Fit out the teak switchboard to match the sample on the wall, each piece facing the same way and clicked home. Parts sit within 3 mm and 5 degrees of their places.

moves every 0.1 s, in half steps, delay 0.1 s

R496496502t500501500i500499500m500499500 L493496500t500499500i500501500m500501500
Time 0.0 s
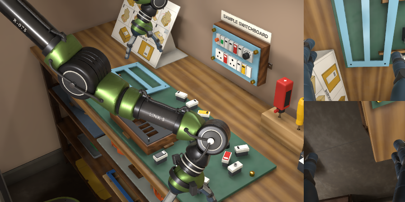C535 R510712428500600500593500536126t500425646i512574647m488574647e451628467 L480711638500600500407500464126t500575645i512426647m488426647e424613621

R497496501t500509500i500491500m500491500 L494496494t500491500i500509500m500509500
R502492501498500499500t500512500i500488500m500488500 L498498485499502497500t500488500i500512500m500512500e498510492
R514484499498496496500t500511500i500489500m500489500 L507502453496512495500t500489500i500511500m500511500e489528472
R533472499496490491500t500510499i500490499m500490499 L518508413490524489500t500489500i500511500m500511500e485540451
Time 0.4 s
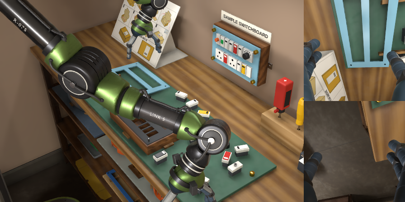C535 R510711428500600500593500536111t500435646i512563647m488563647e451627467 L481711637501600500407500464112t500565646i512436647m488436647e424612620

R551460508497480486500t500511500i500489500m500489500 L536504370484538481500t500489500i500511500m500511500
R565454520498472485500t500511500i500489500m500489500 L558492341479550469500t500489500i500511500m500511500
R571456538499464483500t500512500i500488500m500488500 L577468329477558456500t500489500i500511500m500511500
R570460554499458483500t500511500i500489500m500489500 L592440329478562447500t500489500i500511500m500511500
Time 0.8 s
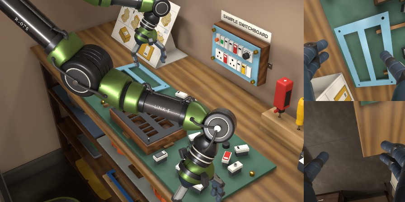C535 R521705430508600499587493549083t500449646i512549647m488549647e453627469 L490711612514598488401513489084t500551646i512450647m488450647e419623607

R563464570499454486500t500511500i500489500m500489500 L588416331479564438500t500489500i500511500m500511500
R555468582499452486500t500504500i500497500m500497500 L573398332479566431500t500497500i500502500m500502500
R547472589500450488500t500515498i500489499m500489499 L538386332479570427500t500486498i500511499m500511499
R540476592499450490500t500503500i500497500m500497500 L503378336481572423500t500498500i500502500m500502500
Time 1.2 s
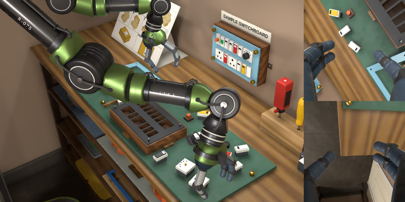C535 R531700440515599501573488568066t500458646i512541647m488541647e452629474 L504698587536588470411543517067t500543646i512458647m488458647e414630599

R532478594499450490500t500515497i500488498m500488498 L464370347484572422500t500486498i500512499m500512499
R526480597496448491500t500496500i500501500m500501500 L432364361485572423500t500502500i500499500m500499500
R517482599496448491500 L404356384490570424500i500499500m500499500
R513484603495446492500i500505501m500505501 L385348408495568422500t500506501
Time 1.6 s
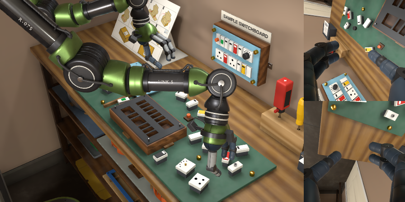C535 R537697456519598505549486586050t500467644i512534646m488534646e450633482 L499677561552565444450576542052t500534645i512465646m488465646e396643592

R503488604497446493500t500497501 L372342441503562422500
R494490604496446495500 L365340477514556419500
R481494601495446497500 L373350533533542422500
R472500597493444496500 L389368594555522424500
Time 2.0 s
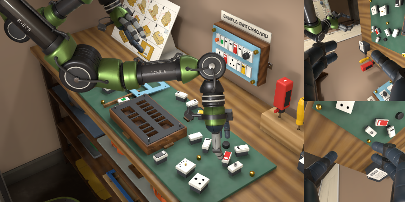C535 R538695473520598509520487597059t500461646i512537647m488537647e444638489 L479651551553544427503585553059t500539646i512463647m488463647e375652592

R462506594492444498500 L415418645574504439500
R451510589493444500500 L437478674584490462500
R441514583492446502500 L452542684585484486500
R433518576492446502500 L462588683582482507500
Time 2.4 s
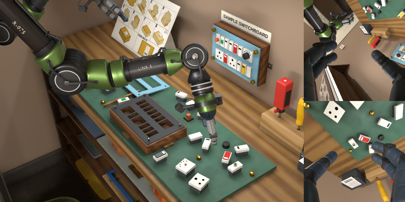C535 R531696488517598511488491599059t500461646i512537647m488537647e435644495 L465638573565551444529552581059t500539646i512462647m488463647e358655595

R425522570492446502500 L461620670573486525500
R419522561491448504500 L454638654563494538500
R414522553490448505500 L441648640554500546500
R410522549490450505500 L431654631545506550500
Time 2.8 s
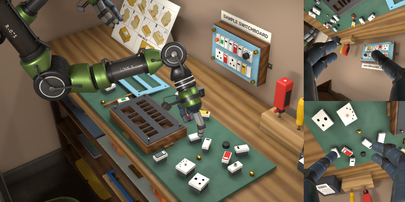C535 R519700499512599510459496591059t500461646i512537647m488537647e422650497 L459658601559576473520519596059t500539646i512462647m488463647e348656596

R407520542488450504500 L417656625538508553500
R404518536488450504500 L405656623531510556500
R400514526487452506500 L398650623529508557500
R396514517489456507500 L396642626524506557500
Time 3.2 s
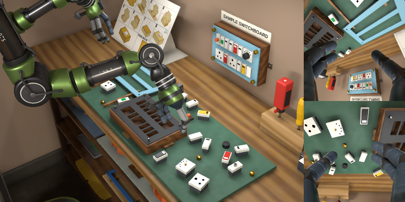C535 R502704507506600505432501574059t500461646i512537647m488537647e403654496 L443686624529595490523504597059t500539646i512462647m488463647e341655594

R403512507490464508500 L407624631518500551500
R412514496492474509500 L425602632514492543500
R434512493496484507500 L448570613510488530500
R456510492497492505500 L469542582508488519500
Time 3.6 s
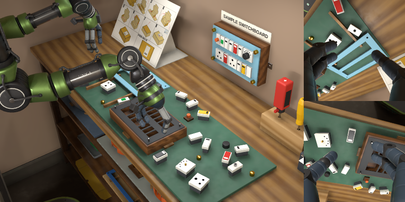C535 R487706507502600500421501561059t500461646i512537647m488537647e390656493 L430704644504600498521501598059t500539646i512462647m488463647e345655594

L484522546504490509500
R489502496
hold
hold
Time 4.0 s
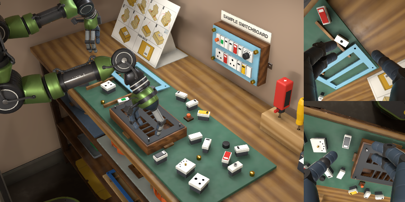C535 R485707506500600500420501560059t500461646i512537647m488537647e387655493 L428707650500600500517500598059t500539646i512462647m488463647e347655595

hold
L497500501
hold
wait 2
R498498499 L497498501
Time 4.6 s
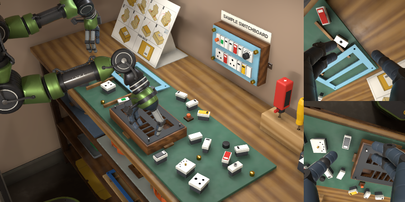C535 R485707506500600500420500560059t500461646i512537647m488537647e387655493 L428707651500600500517500599059t500539646i512462647m488463647e347655595

hold
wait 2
B500499500
B501494502
B502485506
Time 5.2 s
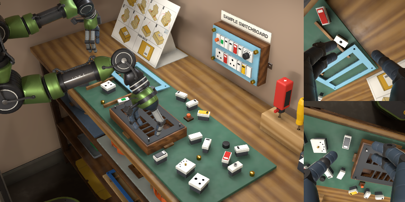C535 R485707506500600500420501560059t500461646i512537647m488537647e387655492 L428707651500600500517500599059t500539646i512462647m488463647e347655595

B503474510
B504463513
R502502489 B506454516
B507447518
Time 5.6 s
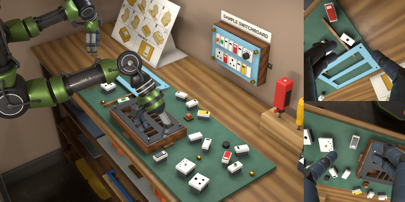C535 R491706500501600499418501557059t500461646i512537647m488537647e393655485 L429707643500600499514501599059t500539646i512462647m488463647e350655586

B507442520
L498500499 B508438522
B509436524
B509435524
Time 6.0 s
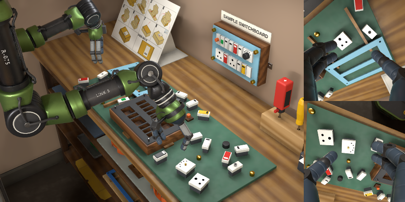C535 R507707485500600500414501551059t500461646i512537647m488537647e412655461 L436707623500600500507500600059t500539646i512462647m488463647e362655559

B508436523
B508439521
B507444520
B506450518
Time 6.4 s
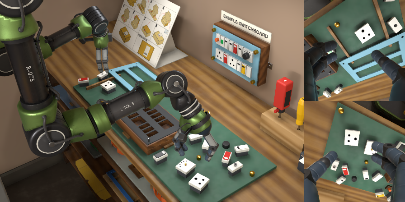C535 R522707473500600500411500546059t500461646i512537647m488537647e426655447 L443707607500600500501500600059t500539646i512462647m488463647e371655542

B505458515
B504468511
B503478508
B501489504
